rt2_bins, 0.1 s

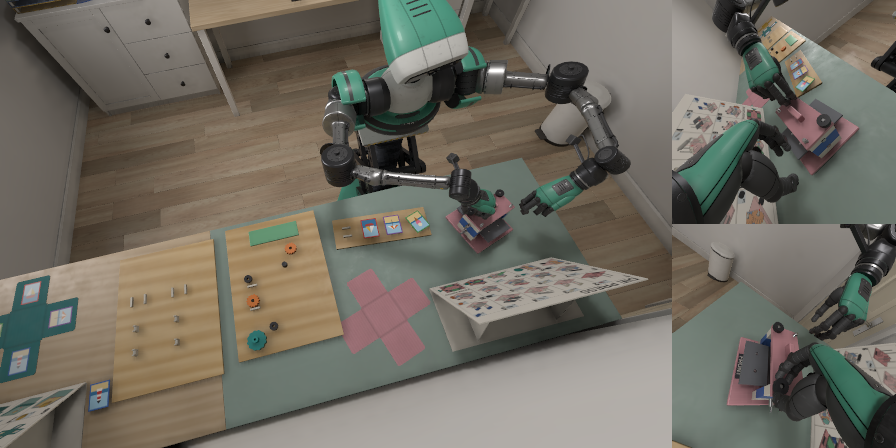R 521 75 123, 0 -1 -100, 11 99 -1, 16, tips 15 31 124, 24 62 125, 5 63 124, -10 40 60, -21 40 55. L 563 246 148, 0 1 -100, -11 99 1, 34, tips 16 -22 124, 24 -71 125, 6 -72 125, -10 -41 67, -21 -39 60. Base. Camera 886 -415 1021, -43 7 -90, 24 97 -4

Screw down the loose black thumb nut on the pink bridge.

0 128 128 128 129 128 91 251 128 126 129 128 128 128 128 128 128 128 129 127 128 128 128 128 128 128 128 128 128 164 128 128 128 128 128 128 128 128 128 128 128 128 128 128 128 128 128 128
